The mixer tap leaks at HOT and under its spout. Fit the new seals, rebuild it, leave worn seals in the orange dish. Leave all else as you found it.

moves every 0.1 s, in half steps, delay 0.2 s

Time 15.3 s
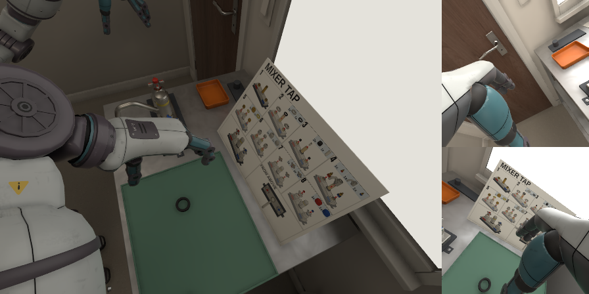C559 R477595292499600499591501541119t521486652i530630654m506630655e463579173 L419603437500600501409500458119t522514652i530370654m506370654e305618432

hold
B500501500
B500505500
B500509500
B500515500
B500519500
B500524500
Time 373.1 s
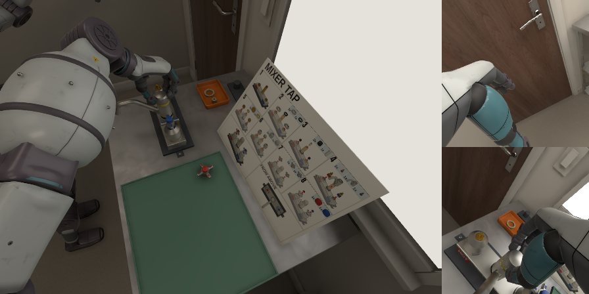C559 R456620366499600500572501569030t522532653i534584655m509582654e433569232 L392604496500600501409500459119t522514652i530370654m506370654e277617491

R496500503500508498500t502525493i498485496m500490496
R496500503500518498500t503529491i498483495m500488495
R496500503500522498500
R496500503500522498500
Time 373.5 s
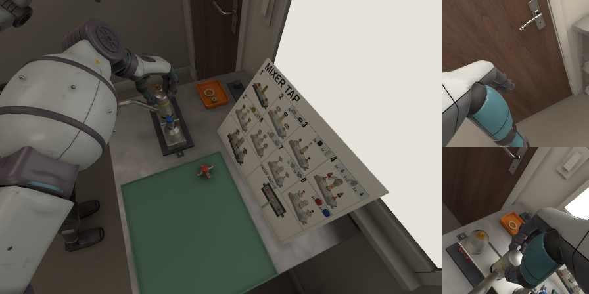C559 R456620366500600500573500568030t522532653i534584655m509583654e434568233 L392603496500600501409500459119t522514652i530370654m506370654e277617491

R498500502500522500500t506529491
R498500502500522500500
R498500500500516500500
Rm499485494
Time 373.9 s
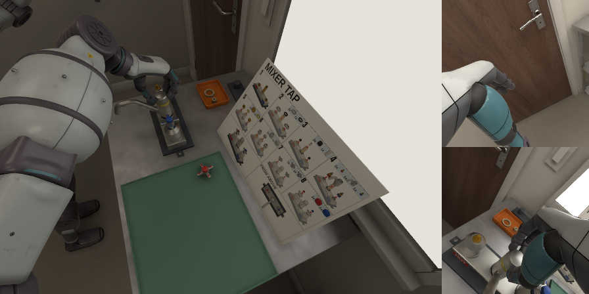C559 R456620367500600500583500556030t518533653i534583655m509584654e434567236 L392603496500600501409500458119t522514652i530370654m506370654e277617491

Rt511529491
R500500500
hold
R500500500500506500500
R500500500500512500500
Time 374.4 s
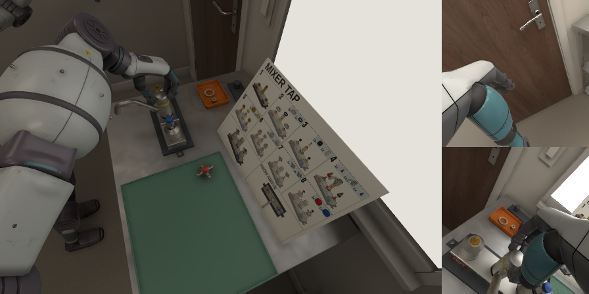C559 R456620367500600500585500552030t517533653i534582655m509584654e435567236 L392603496500600501409500458119t522514652i530370654m506370654e277617491

R500500500500516500500
R500500502500518500500t512529491i497484495
R500500502500516500500e502488514
hold
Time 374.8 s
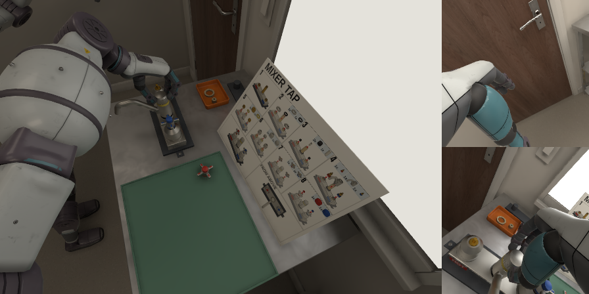C559 R456620367500600500589500546029t517533653i535582655m509584654e435566238 L392603496500600501409500458119t522514652i530370654m506370654e277617491

Rt514529491
R500500500
hold
Rt511522494i497488497m500489496
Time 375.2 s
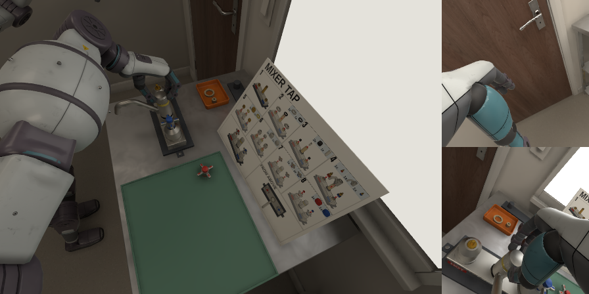C559 R456620367500600500591500542029t518533653i535582654m508584654e435565239 L392603496500600501409500459119t522514652i530370654m506370654e277617491

Rt503508499i499496499m500496499
R500498500t499500500i500501500m500501500
Rt500499500
R500496500i500501500
R498488500t501500500m500501500
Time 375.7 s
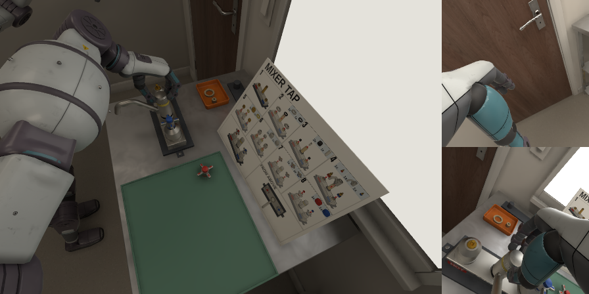C559 R456620367500600500591500542033t517531653i535584655m509585655e435565239 L392603496500600501409500458119t522514652i530370654m506370654e277617491

R498480500t501498500i500503500m500503500
R500466500t502493500i499507500m500507500
R500456500t503494500
R500460500t502497500i499503500m500502500e495480505
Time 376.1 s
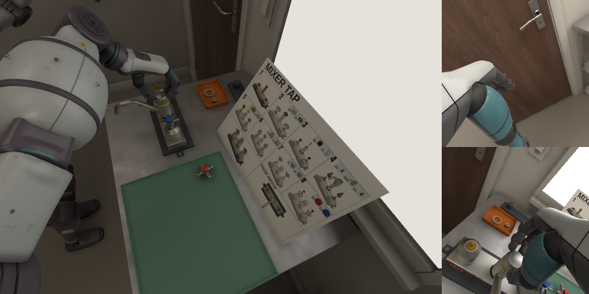C559 R455618367500600500591500541035t518530653i535585655m509587655e435564239 L392603496500600501409500459119t522514652i530370654m506370654e277617491

R500474500t502500500m500498500e494480503
R500488500e498492500
Re498494502
hold
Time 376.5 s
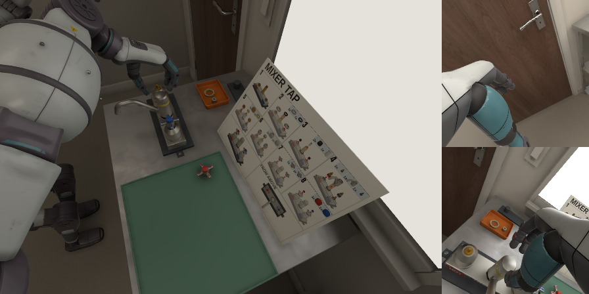C559 R455611367500600500591500541046t520525653i534591655m509591655e434561239 L392603496500600501409500458119t522514652i530370654m506370654e277617491

hold
hold
hold
hold
Rt500496501i498506501m500495497
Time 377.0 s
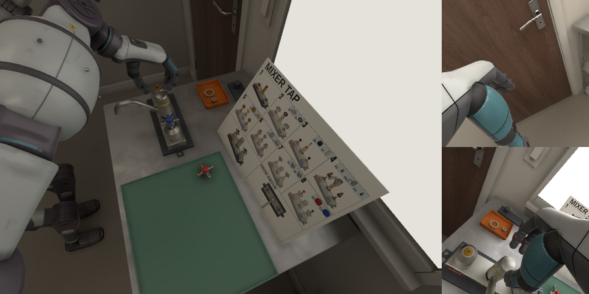C559 R455610367500600500591500541045t521525653i534591655m509590655e434560239 L392603496500600501409500458119t522514652i530370654m506370654e277617491

Rt500485502i495518502m499479484
Rt500472501i495531501m499468463
Rt501469498i493527498m500472453
Rt501476496i493519495m501486462
Ri493508497m501496480
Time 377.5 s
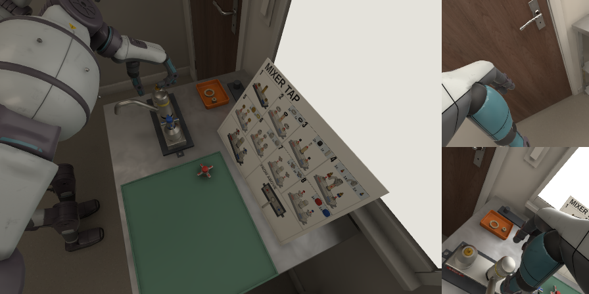C559 R455610367500600500591500541065t521504655i529617657m507561626e434560239 L392603496500600501409500459119t522514652i530370654m506370654e277617491

Rm500498492
Rm500501494
Ri500503499
hold
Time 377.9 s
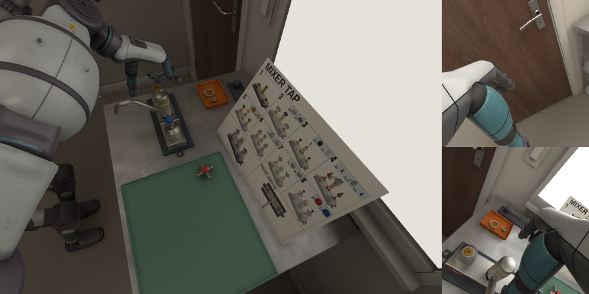C559 R455610367500600500591500541083t522486652i522627653m508553596e434560239 L392603496500600501409500459119t522514652i530370654m506370654e277617491

R503500493500502500500t500509502i500496501
R511500482500506500500t500513502i500492502
R526498461500512500500t500514501i500490501
R545496436500518500500t500512500i500493499
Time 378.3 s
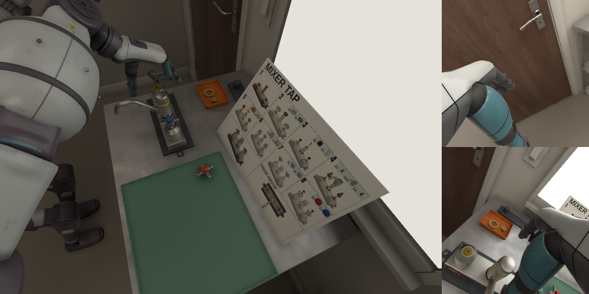C559 R456610365500600500592500540074t522493653i522621655m508554593e433560238 L392603496500600501409500459119t522514652i530370654m506370654e277617491

R558498416500524500500t499510500i499494499e481514442
R564500405500526500500t499510500i499493499e476512437
R566504403500528500500t500511500i500491500e474512439
R566510403498528500500t500511500i500490500e477518445
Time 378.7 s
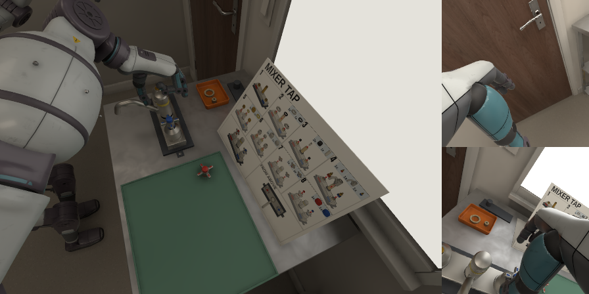C559 R465610353500600500596500528057t521506653i521613655m508554593e431563231 L392603496500600501409500459119t522514652i530370654m506370654e277617491

R566522405498528500500t500510500i500490500e480526450
R563534409498528498500t500509500i500489500e481524454
R558552416500530498500t500508500i501489500e484528460
R551570427500530498500t500502500i501493500e489530471
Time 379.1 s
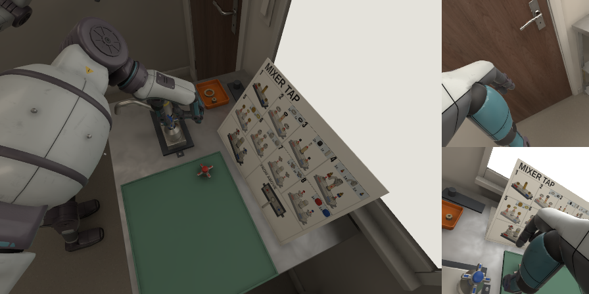C559 R480614331500600500600500506036t521521653i521599655m508554593e425568216 L392603496500600501409500459119t522514652i530370654m506370654e277617491

R543580439500528500500t501505499i501493499m500500499
R535580452498524500500t500498500i500499500m500500501
R527562463498518500500t500501500i500497500m500500501
R516544475498512498500t500502500i500497500m500500501
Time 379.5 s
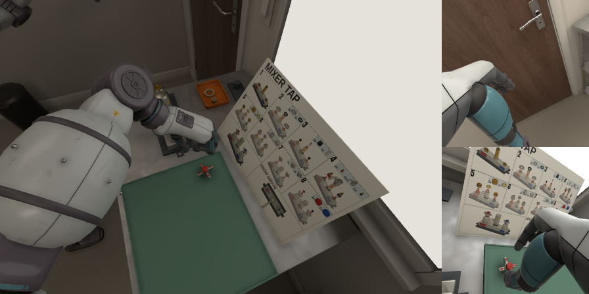C559 R488627319500600500599500488026t522526653i522590654m508554592e424573212 L392603496500600501409500459119t522514652i530370654m506370654e277617491

R508524487500508498500t501516497i502485497m500500497
R503510495t500502500i500499500m501500500
Rt500505500i500496500m500500499
Rt499494501i499506501m500500502
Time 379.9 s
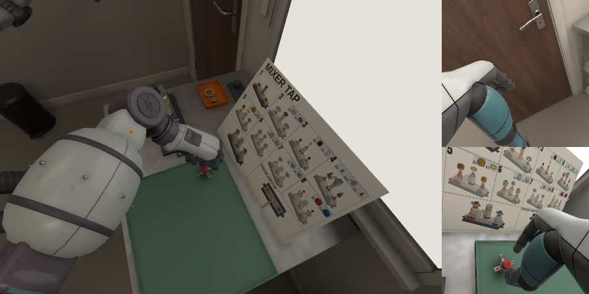C559 R492635314500600500598500480014t522534652i523582653m509554591e424577211 L392603496500600501409500459119t522514652i530370654m506370654e277617491

Ri499504501
hold
hold
R500512500
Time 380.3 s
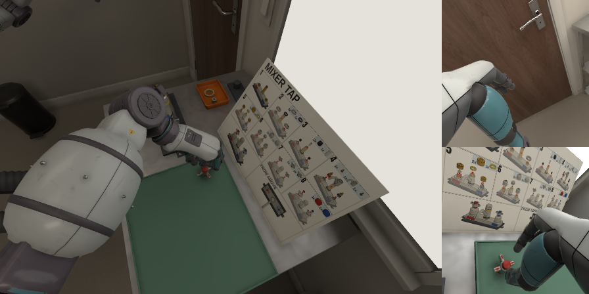C559 R492635314500600500598500480022t521528653i522588655m509554593e424577211 L392603496500600501409500459119t522514652i530370654m506370654e277617491

R502528500500498500500e500502500
R504546499
R502554500
R500548500
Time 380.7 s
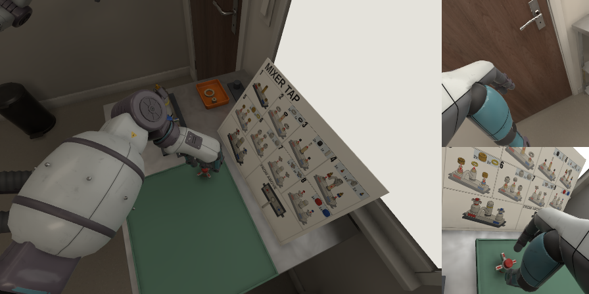C559 R492638314500600500598500481023t521528653i522589655m509554593e424578211 L392603496500600501409500458119t522514652i530370654m506370654e277617491

R500532500
R500512500
R500504500
R500500500
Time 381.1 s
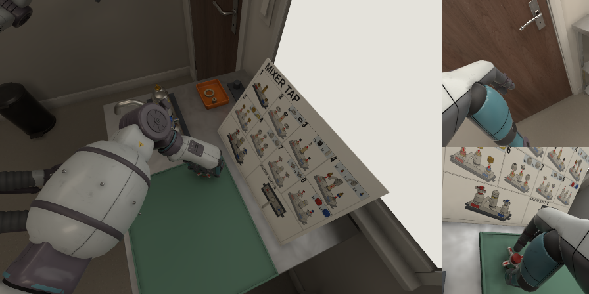C559 R492647314500600500598500481023t521528653i522589655m509554593e425581211 L392603496500600501409500459119t522514652i530370654m506370654e277617491

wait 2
Rt500503501i500495500
Rt500507501i501492500
Rt500510500i501489500
Rt500511500i501493500
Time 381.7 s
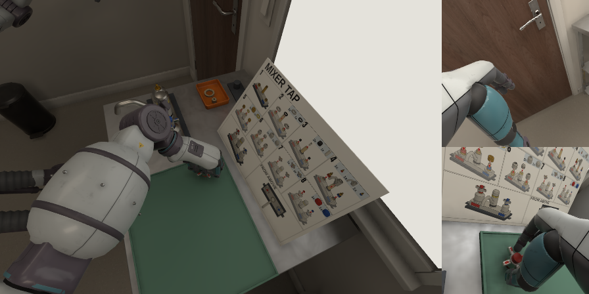C559 R492647314500600500598500481022t521528653i522588655m509554593e425581211 L392603496500600501409500459119t522514652i530370654m506370654e277617491

Rt500505500i501494500
Rt501505498i501493498m500500499
Rt502517494i503480493m500500497
Rt503529489i505470488m500499496
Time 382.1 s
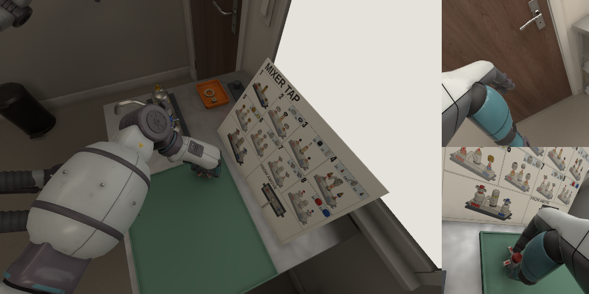C559 R492647314500600500598500481008t521537654i523579656m509554593e424581211 L392603496500600501409500459119t522514652i530370654m506370654e277617491

Rt504533487i506469486m500500496
Rt504533487i506468486m500500496
Rt505534487i506466485m500500496
Rm500500496
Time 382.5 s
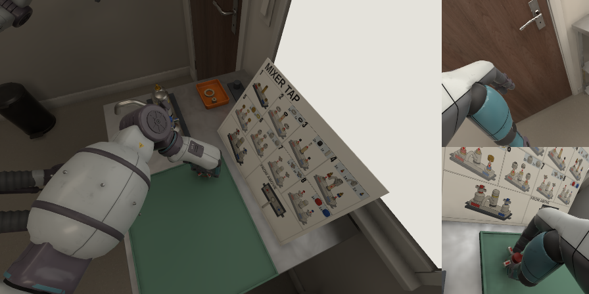C559 R492647314500600500598500481006t521539653i524576655m509554589e424581211 L392603496500600501409500459119t522514652i530370654m506370654e277617491

Rm500500496
R500496500t506532488i504468486m500500496
R500482500
R498462502t507530488i504470487m500500497
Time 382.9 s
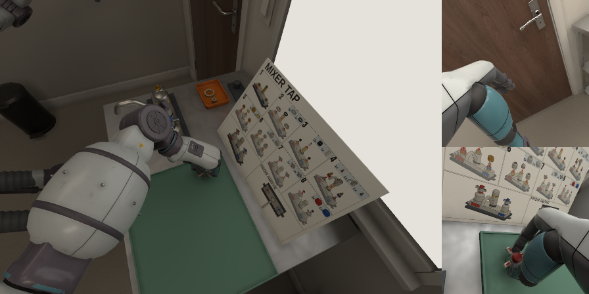C559 R492647314500600500598500481005t520539653i526575655m509554584e424581211 L392603496500600501409500459119t522514652i530370654m506370654e277617491

R492432513t506530489i505471488m500501497e502472510
R482410529500504502500t506529489e508458523
R470402551500506502500m500501498e517450542
R458412567500510500500t510526490i491473487m500501499e523450555
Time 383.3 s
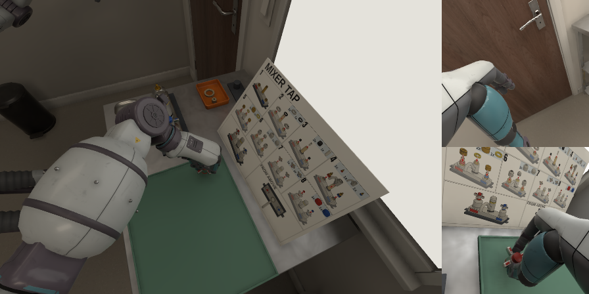C559 R492640315500600500598500481005t521539653i529576655m509554580e424579211 L392603496500600501409500459119t522514652i530370654m506370654e277617491

R452420578498512500500t513523492i488473487
R450424583498512500500t516523492
R447434589500510502500t517527491i502473489e528452587
R444446594500510502500t514527491i500475490e527454595
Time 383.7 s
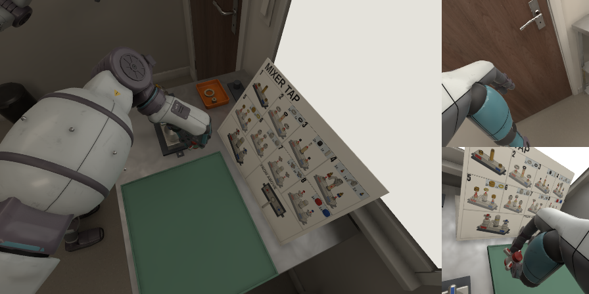C559 R484622327500600501597500475005t515540652i527575655m509556578e428569221 L392603496500600501409500458119t522514652i530370654m506370654e277617491

R439460599500512502500t512526491e524454602
R437472603498512500500i501475490e523460608
R437484605498512500500t504526491i504477491e521470610
R438490605500510500500t501528490i505474490e518478615
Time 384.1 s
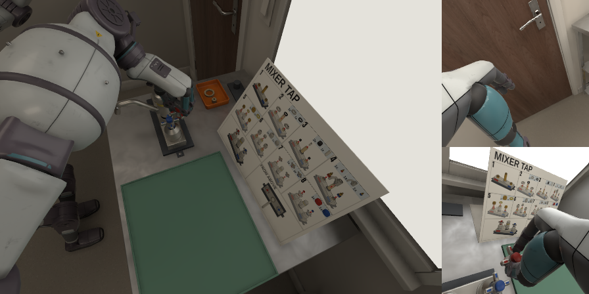C559 R473610346500600501595500467007t526538653i524575655m509556578e434560239 L392603496500600501409500458119t522514652i530370654m506370654e277617491

R437496605500510502500t500530489i504471488e512478614
R437500603500512502500t500531489e500464617
R439510601500512500500i500469486e490454615
R442524594500510500500t505530489i495468485e490472607
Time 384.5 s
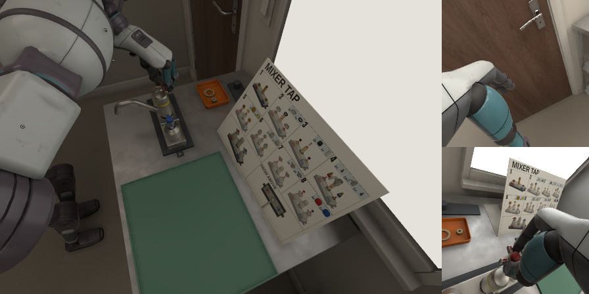C559 R460608367500600501592500460007t528539653i529576655m509556578e437554262 L392603496499600501409500458119t522514652i530370654m506370654e277617491

R455542572500508500500e497500585
R473556547t508529489i501471487e499506559
R489554520t505529490i505474490e495494531
R497536507t503528490i503473489e494488513
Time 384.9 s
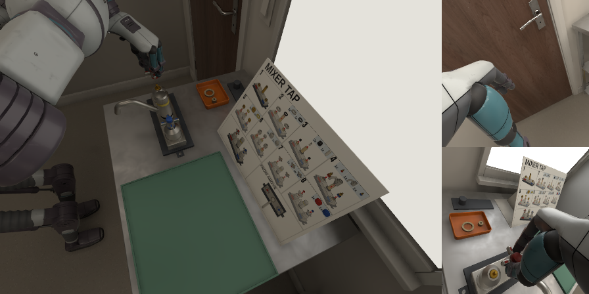C559 R448612385500600500588500453007t525538653i524575655m509556578e436549284 L392603496500600501409500458119t522514652i530370654m506370654e277617491

R498516498i499472488e496494503
Rt503527491i501473489
R500500498500502500500i499472488
hold
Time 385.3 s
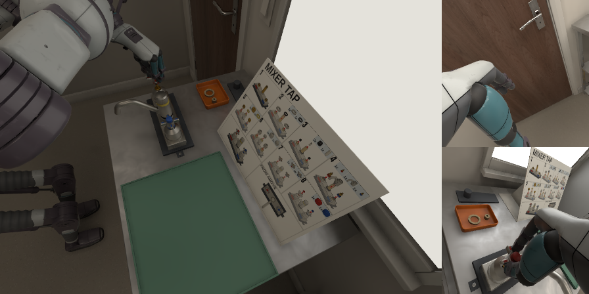C559 R447620388500600500588500453006t526539653i533575655m509556578e435548288 L392603496500600501409500459119t522514652i530370654m506370654e277617491

Rt504527490i504476490
R502500498500492500500
R503502495500480500500
R505504491500472500500t502529489i505472489
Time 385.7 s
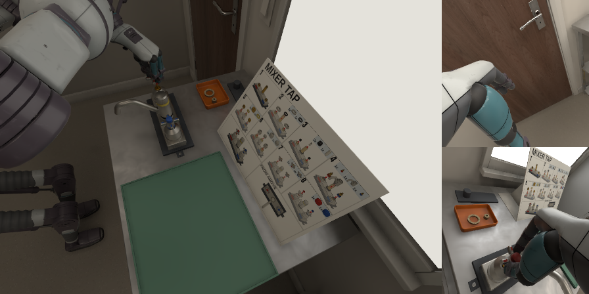C559 R447620388500600500588500452007t527538653i524576655m509556578e435548288 L392603496500600501409500459119t522514652i530370654m506370654e277617491

R503508493502480500500t502532488i506468487
R501508496t501533487i506467486
R500510500
R500510502t502531488i506468487
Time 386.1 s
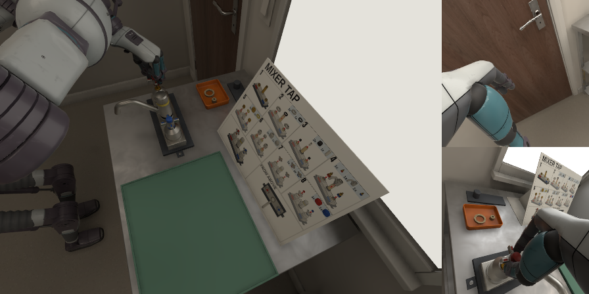C559 R448621387500600500594500465007t527539653i524576655m509556578e436549283 L392603496500600501409500459119t522514652i530370654m506370654e277617491

R500512500
R502514500t502530488i505470487
R502512500t502529489i506471488e499498504
R502510500t502528490
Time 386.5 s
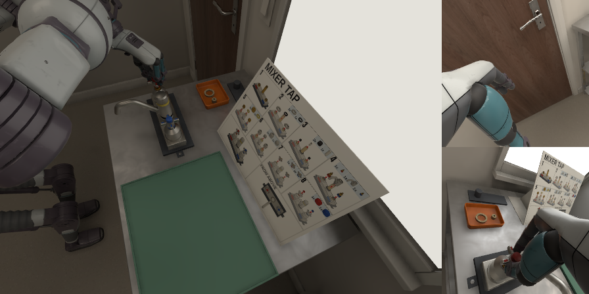C559 R447623387500600501594500465007t526539653i524576655m509556578e436550283 L392603496500600501409500458119t522514652i530370654m506370654e277617491

R502510502500500500500i493472487
R503512504t514525491i487475487
R503514504t517523492
R500516500t519524492i494475489
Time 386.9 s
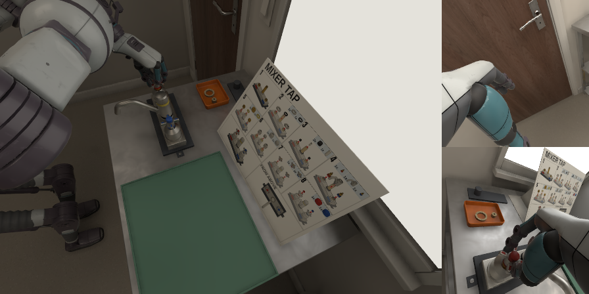C559 R447625386500600501594500465000t515543651i541570654m509556578e436550283 L392603495500600501409500459119t522514652i530370654m506370654e277617491

R500520498t519526491i499478491
R500524498t516527491i502481493
Rt507527491
R500518502t503530490i504478492
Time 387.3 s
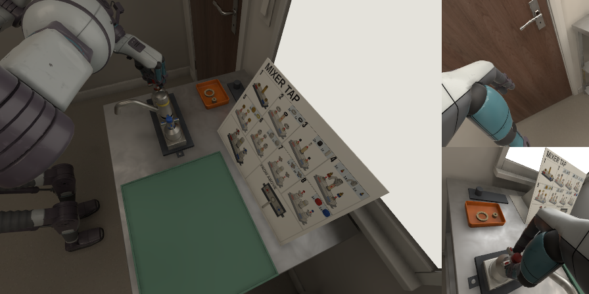C559 R448626387500600501594500466008t527536653i524573654m509556578e437551283 L392603496500600501409500459119t522514652i530370654m506370654e277617491

Rt500532488i505473489
Rt500534487i505471488
Rt500533487i505471487
R503512504t499532488i503470487
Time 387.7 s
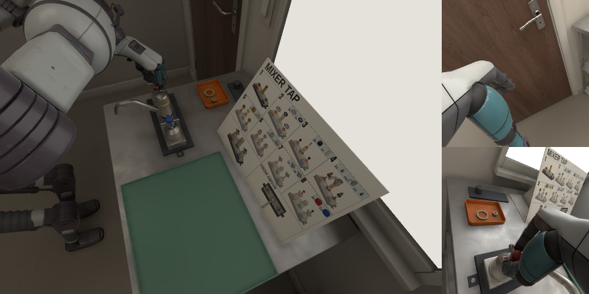C559 R447627386500600501594500466006t531538653i524574655m509556578e437552283 L392603496500600501409500459119t522514652i530370654m506370654e277617491

R503516504t499531488
Ri505472488
hold
Rt499531489
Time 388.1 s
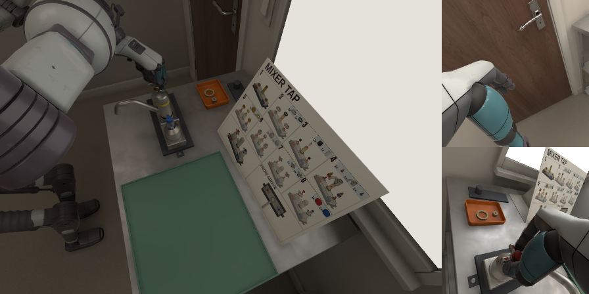C559 R447627386500600501594500465006t530538653i526574655m509556578e437552284 L392603496500600501409500459119t522514652i530370654m506370654e277617491

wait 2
R502518502t498530489
R502520502
hold
Rt497530489
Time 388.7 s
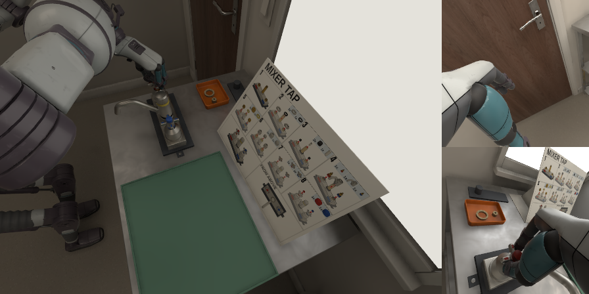C559 R447628386500600501594500465007t529538653i526574655m509556578e437552284 L392603495500600501409500459119t522514652i530370654m506370654e277617491

hold
hold
R500518502
R500520502
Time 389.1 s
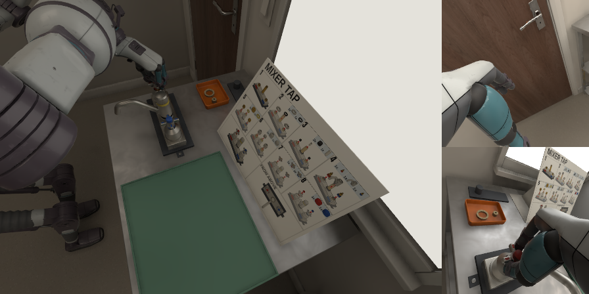C559 R447628387500600501594500465007t528538653i526575655m509556578e437552284 L392603496500600501409500458119t522514652i530370654m506370654e277617491

hold
R502520500
hold
hold
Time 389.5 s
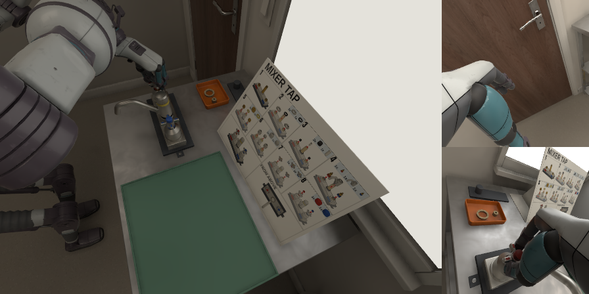C559 R447628387500600501594500465007t527538653i526575655m509556578e437552284 L392603496500600501409500459119t522514652i530370654m506370654e277617491

Rt498530489i503471487
R500514500
R500508500
R502502502t503530489i498470487
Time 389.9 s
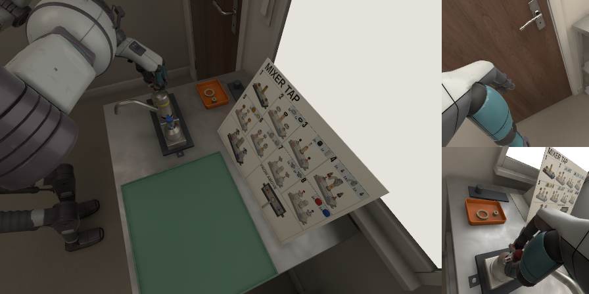C559 R447628387500600501594500465006t522539653i531574655m509556578e437553284 L392603496500600501409500459119t522514652i530370654m506370654e277617491

R502496500t508530489
R500494500
Rt510530489i501472487
Rt508528490i502473488
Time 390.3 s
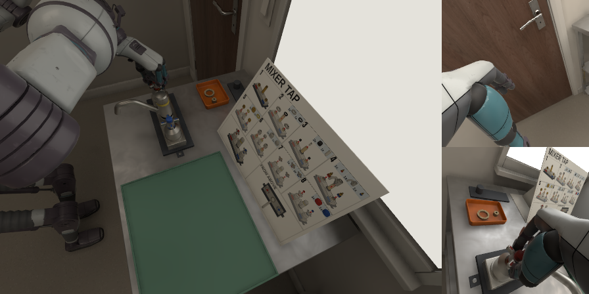C559 R448628387500600501594500465006t519539653i527574655m509556578e437552284 L392603496500600501409500458119t522514652i530370654m506370654e277617491

R500498498t507527491i501474489
Rt507526491i501475489
R500500500500502500500i503476490
R500500500500512500500t502526491i504477491
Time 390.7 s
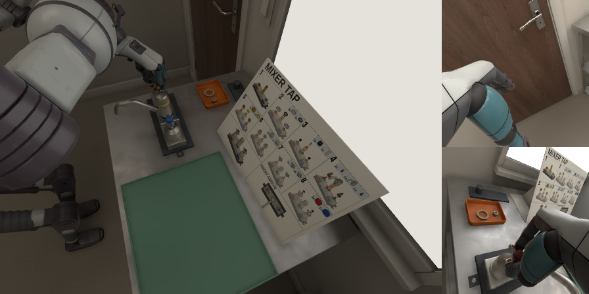C559 R448628387500600501594500465007t525538653i524574654m509556578e437552284 L392603496500600501409500459119t522514652i530370654m506370654e277617491

R500500500500522500500t502528490i504475490e496494525
R498500500500526500500t501530489i505473489
R498498500500526500500
R500500500498518500500i504472488
